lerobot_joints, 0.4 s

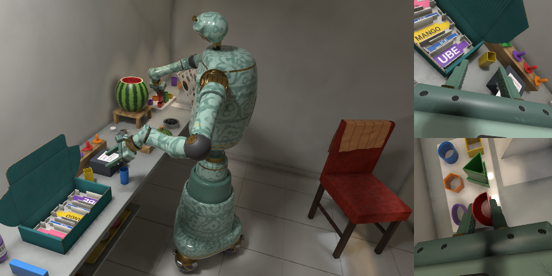R joints 47 66 -63 76 78 -99 -30, 407 -612 112, -11 -50 -86, -97 25 -1, 27. L joints 16 72 -42 124 23 -59 -68, 466 356 180, 78 4 -62, 29 -91 30, 55. Torso joints 381. Base. Camera 97 1326 888, -3 -87 -50, -100 -2 10
{"right_j1.pos": 47.4, "right_j2.pos": 66.3, "right_j3.pos": -62.8, "right_j4.pos": 76.3, "right_j5.pos": 77.8, "right_j6.pos": -98.9, "right_j7.pos": -29.9, "right_grip.pos": 25, "left_j1.pos": 15.8, "left_j2.pos": 71.7, "left_j3.pos": -41.8, "left_j4.pos": 124.2, "left_j5.pos": 22.7, "left_j6.pos": -59.2, "left_j7.pos": -68.1, "left_grip.pos": 50, "t1.pos": 380.7, "forward.pos": 0.0, "left.pos": 0.0, "turn_left.pos": 0.0}

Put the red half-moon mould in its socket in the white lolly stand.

{"right_j1.pos": 45.7, "right_j2.pos": 62.4, "right_j3.pos": -63.5, "right_j4.pos": 70.4, "right_j5.pos": 73.8, "right_j6.pos": -93.7, "right_j7.pos": -32.3, "right_grip.pos": 0, "left_j1.pos": 15.8, "left_j2.pos": 71.7, "left_j3.pos": -41.8, "left_j4.pos": 124.2, "left_j5.pos": 22.7, "left_j6.pos": -59.2, "left_j7.pos": -68.1, "left_grip.pos": 50, "t1.pos": 380.7, "forward.pos": 0.0, "left.pos": 0.0, "turn_left.pos": 0.0}
